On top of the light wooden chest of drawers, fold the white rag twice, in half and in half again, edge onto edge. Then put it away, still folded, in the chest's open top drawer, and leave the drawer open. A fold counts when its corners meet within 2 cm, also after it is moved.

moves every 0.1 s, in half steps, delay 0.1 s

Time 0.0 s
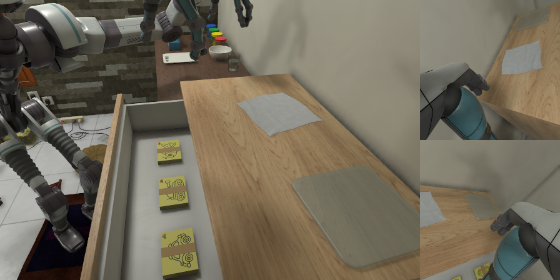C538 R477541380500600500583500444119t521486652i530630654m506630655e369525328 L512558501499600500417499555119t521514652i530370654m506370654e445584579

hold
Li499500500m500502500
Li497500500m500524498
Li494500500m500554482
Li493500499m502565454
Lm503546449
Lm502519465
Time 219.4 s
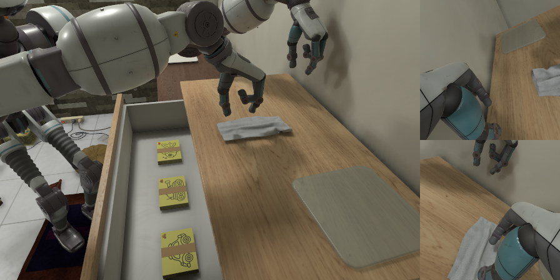C538 R518589395500600500598500522031t521522654i522593655m508554593e392554340 L568577438500600500442500581022t521472653i522412655m509446593e475580514

hold
hold
L500500500
hold
R498500499
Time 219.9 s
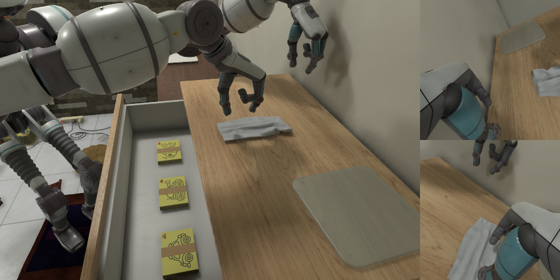C538 R518589394500600500598500521031t521522654i522593655m508554593e392553340 L568577438500600500442500581022t521472653i522412655m509446593e475579514

hold
hold
hold
R509506501502500501500i500501500
R520514502504500500500
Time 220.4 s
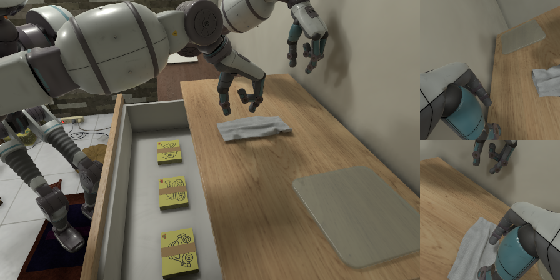C538 R518589394500600501598500521031t521522654i522593655m508554593e392554340 L568576439500600500442500581022t521472653i522412655m509446593e475579514

R531524507507502500500
R540530507509502501500
R543530507509502501500
R541530506509502501500
R530528504507500500500
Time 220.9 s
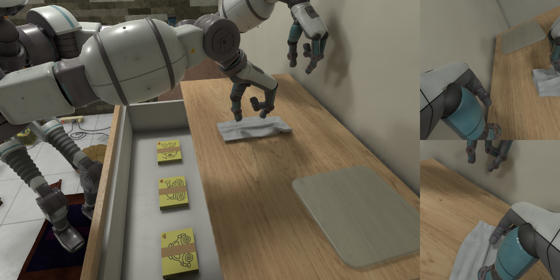C538 R528596397498600509598500520031t521522654i522594655m508554593e398561347 L568577438500600500442500581022t521472653i522412655m509446593e475579514

R517524503 L498500499
R506520501e501504503
R502516501
R500512500
R500516500
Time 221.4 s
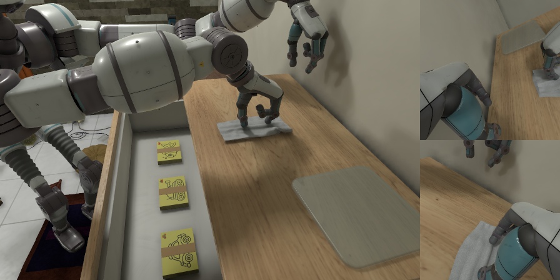C538 R530601397499599510598499520031t521522654i522594655m508554593e400563349 L567576439500600500442500581022t521472653i522412655m509446593e475579515

hold
R500502500
hold
Rt501500499
hold
